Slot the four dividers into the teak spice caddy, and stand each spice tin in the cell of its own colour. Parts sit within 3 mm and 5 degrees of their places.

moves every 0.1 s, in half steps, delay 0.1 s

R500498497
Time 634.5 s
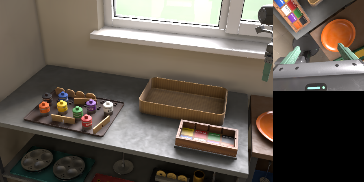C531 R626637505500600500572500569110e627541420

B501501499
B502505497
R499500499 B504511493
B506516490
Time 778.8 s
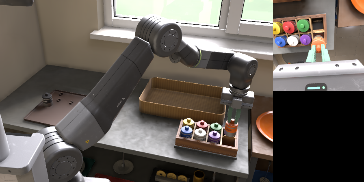C531 R591678487500600500595500470014e513579455

R499510499
R499522499
R499534499
R499538499
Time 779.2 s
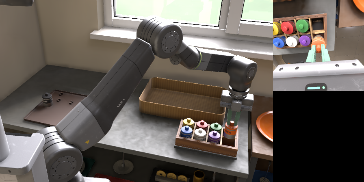C531 R591683487500600500595500470014e515581456

R497536497
R497532497
R499530499
R499530499
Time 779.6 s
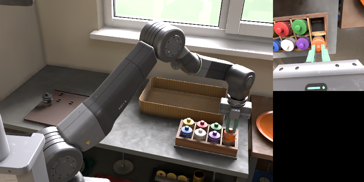C531 R591691487500600500595500470014e517584457

R499528499
R499522499
R499512499
R496502499
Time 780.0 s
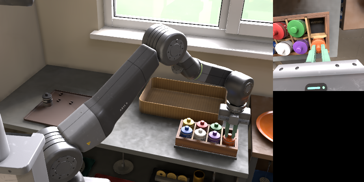C531 R591696487500600500595500470014e518587458

hold
hold
R497500497500500500520
hold
hold
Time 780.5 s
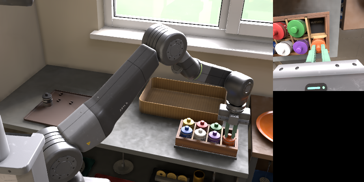C531 R591696487500600500595500470015e518587458

R499500499
hold
hold
R499478499
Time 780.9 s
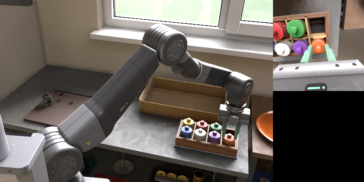C531 R591696487500600500595500470034e518587458

R492458500
R464450512
R433454527
R410468536
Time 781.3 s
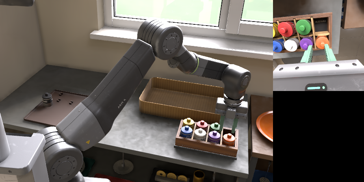C531 R586688489500600500595500470034e514582457

R400484538
R398492541
R398496541
R398498541
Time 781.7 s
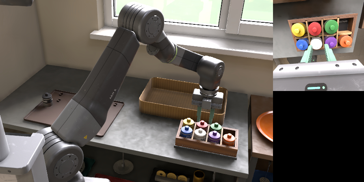C531 R564685499501600500595499470034e501572460

R398498541
R398498541
R398498541
R398498541
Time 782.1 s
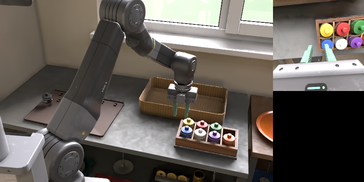C531 R539685509501600500595499470034e485565465

R399498539
R399498539
R398498541
R398498541
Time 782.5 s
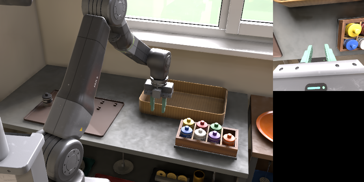C531 R520685518501600500595499470034e476562468

R398498541
R398498541
R398498541
R399498539
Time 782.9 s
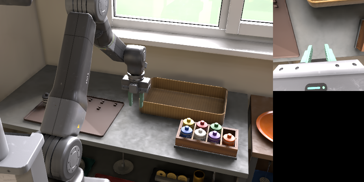C531 R494685529501600500595499470034e461561472

R399498539
R401498540
R399498542
R398500541
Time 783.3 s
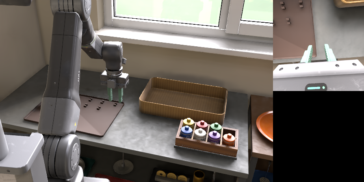C531 R475685537501600500595499470034e452561474

R399500539
R401498540
R401498540
R401500540
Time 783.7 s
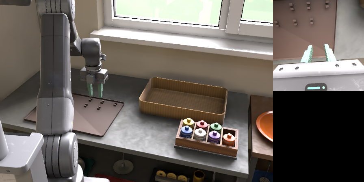C531 R452685547501600500595499470034e440564478

R401500540
R401498540
R401498540
R401498540
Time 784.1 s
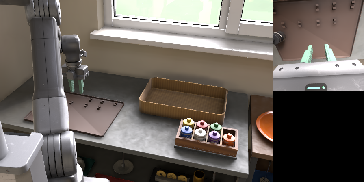C531 R427685557501600500595499470034e426570483

R401500540
R402504539
R402508539
R406516538
